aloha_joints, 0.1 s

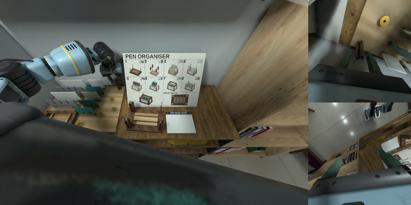R joints 17 120 29 130 -50 90 -132, 290 -321 359, 0 0 -100, 0 100 0, 110. L joints 95 52 -85 82 -107 78 -122, 577 383 85, 17 9 -98, -44 90 0, 46. Torso joints 472. Base. Head 15 53. Camera 141 19 543, 58 15 -80, 26 -97 0
[1.663, 0.903, -1.486, 1.440, -1.865, 1.365, -2.123, 0.42, 0.302, 2.093, 0.503, 2.270, -0.868, 1.564, -2.306, 1.00, 0.472, 0.000, 0.000, 0.000, 0.259, 0.931]

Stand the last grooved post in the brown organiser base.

[1.646, 0.895, -1.490, 1.420, -1.875, 1.341, -2.129, 0.42, 0.303, 2.093, 0.503, 2.270, -0.868, 1.564, -2.306, 1.00, 0.472, 0.000, 0.000, 0.000, 0.259, 0.931]
